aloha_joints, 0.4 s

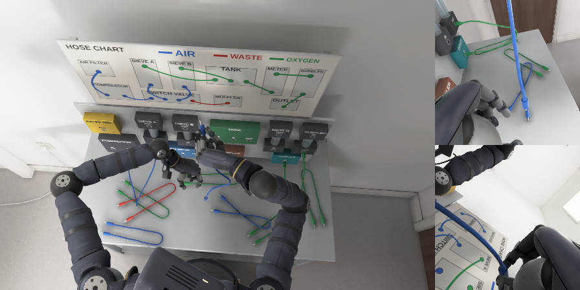R joints 73 20 -20 124 64 -75 -65, 484 -27 647, 94 35 -3, -35 94 0, 1, tips 15 36 124, 16 59 126, 7 45 63, -10 43 56, -22 42 51. L joints 92 36 -100 97 122 -58 -18, 451 39 244, -40 0 -92, -24 97 11, 21, tips 15 -21 124, 15 -72 125, 6 -44 74, -10 -40 66, -22 -39 60. Torso joints 815. Base. Camera 83 -102 1442, 42 4 -91, 8 -100 -1
[1.610, 0.621, -1.740, 1.686, 2.128, -1.009, -0.311, 0.22, 0.015, -0.021, 0.124, 0.015, -0.072, 0.125, 0.006, -0.044, 0.074, -0.010, -0.040, 0.066, -0.022, -0.039, 0.060, 1.280, 0.347, -0.349, 2.157, 1.119, -1.305, -1.132, 0.01, 0.015, 0.036, 0.124, 0.016, 0.059, 0.126, 0.007, 0.045, 0.063, -0.010, 0.043, 0.056, -0.022, 0.042, 0.051, 0.815, 0.000, 0.000, 0.000]

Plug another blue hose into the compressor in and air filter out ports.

[1.517, 0.505, -1.778, 1.587, 2.212, -0.911, -0.203, 0.22, 0.015, -0.021, 0.124, 0.015, -0.072, 0.125, 0.006, -0.044, 0.074, -0.010, -0.040, 0.066, -0.021, -0.039, 0.060, 1.290, 0.344, -0.349, 2.150, 1.122, -1.307, -1.131, 0.00, 0.016, 0.051, 0.118, 0.018, 0.043, 0.120, 0.007, 0.045, 0.063, -0.011, 0.044, 0.055, -0.021, 0.042, 0.051, 0.813, 0.000, 0.000, 0.000]
